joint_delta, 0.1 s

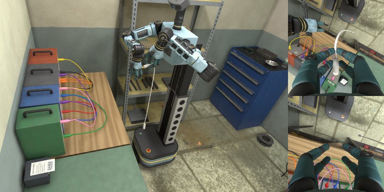R joints 70 8 -82 101 71 -99 -17, 357 59 1129, 0 0 -100, -30 95 0, 30, tips 19 -23 131, 19 23 131, -19 23 131, -19 -23 131. L joints 88 86 -55 125 118 -98 -20, 355 272 1351, 13 -32 -94, -37 86 -34, 0, tips 19 7 130, 19 -9 129, -19 -14 131, -19 14 131. Torso joints 913. Base. Camera 844 1254 1916, -35 -72 -60, -93 35 13

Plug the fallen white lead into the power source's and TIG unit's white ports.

R500500500501500499501501t500500500i500500500m500501500r500500500 L501501501500501499500500t500475483i500535474m500540471r500459471 B508499500
